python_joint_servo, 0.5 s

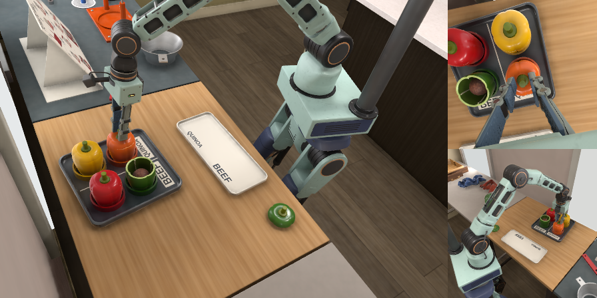R joints -12 43 -9 83 11 47 -24, 635 73 120, 13 5 -99, 38 -92 1, 27. Torso joints 419. Base. Camera 617 839 872, -25 -64 -73, -96 23 12
arm.servo_j([-0.209, 0.750, -0.159, 1.453, 0.195, 0.820, -0.418])
arm.gripper.move(0.027)
torso.move(0.419)
base.move(0.000, 0.000, 0.000)

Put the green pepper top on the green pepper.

arm.servo_j([-0.236, 0.677, -0.164, 1.497, 0.180, 0.848, -0.398])
